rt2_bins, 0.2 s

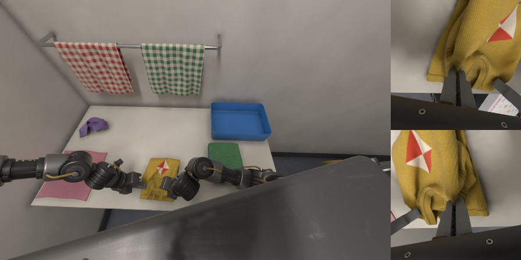R 297 62 64, 27 38 -88, -43 -77 -47, 3. L 333 173 63, -9 -43 -90, -7 -90 44, 3. Base. Head -15 56. Camera 119 -18 759, 54 -14 -83, -26 -97 0

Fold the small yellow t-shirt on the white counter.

0 125 127 119 124 128 143 250 126 130 120 129 125 114 249 128 128 128 128 128
